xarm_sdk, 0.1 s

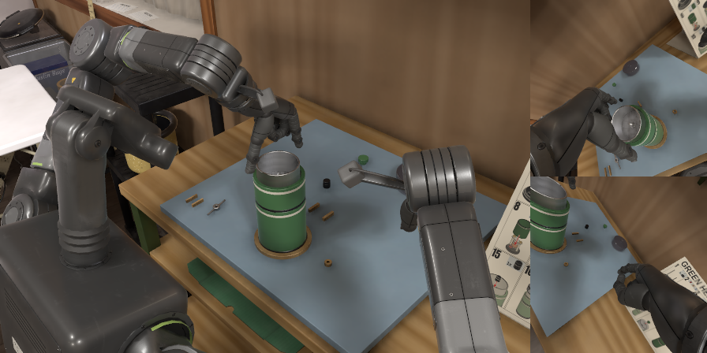R 450 -280 184, -1 0 -100, 88 47 -1, 0, tips 33 78 95, 29 110 122, 5 40 64, -10 38 59, -22 37 54. L 434 1 225, -1 1 -100, -100 2 1, 70, tips 15 12 123, 15 -101 125, 6 -43 74, -10 -40 66, -21 -39 60. Base. Camera -84 -587 745, 52 62 -59, 74 -67 -6
right.set_servo_cartesian([450.1, -280.0, 184.2, -179.6, -0.5, 118.2])
right.set_gripper_position(0)
right.move_thumb(32.5, 77.6, 94.8)
right.move_index(28.5, 109.7, 121.6)
right.move_middle(5.1, 40.2, 64.2)
right.move_ring(-9.8, 37.8, 58.8)
right.move_little(-21.9, 37.4, 54.2)
left.set_servo_cartesian([434.0, 1.2, 224.7, 179.5, 0.5, -90.9])
left.set_gripper_position(617)
left.move_thumb(14.8, 12.4, 122.8)
left.move_index(15.1, -101.1, 125.1)
left.move_middle(6.2, -43.4, 74.2)
left.move_ring(-9.9, -40.5, 65.8)
left.move_little(-21.4, -38.8, 59.9)
base.move(0.0, 0.0, 0.0)

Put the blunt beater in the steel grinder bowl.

right.set_servo_cartesian([450.1, -279.9, 184.3, -179.6, -0.5, 118.2])
right.move_thumb(33.0, 77.8, 94.4)
right.move_index(28.4, 109.3, 121.4)
right.move_middle(5.1, 40.2, 64.1)
right.move_ring(-9.9, 37.1, 59.0)
right.move_little(-21.6, 37.6, 54.6)
left.set_servo_cartesian([433.5, 5.0, 232.2, 179.5, 0.5, -93.2])
left.set_gripper_position(536)
left.move_thumb(14.8, 2.4, 123.8)
left.move_index(15.1, -97.1, 125.1)
left.move_middle(6.1, -43.1, 74.9)
left.move_ring(-9.9, -40.5, 65.5)
left.move_little(-21.2, -38.8, 60.0)
base.move(0.2, -0.1, 0.0)
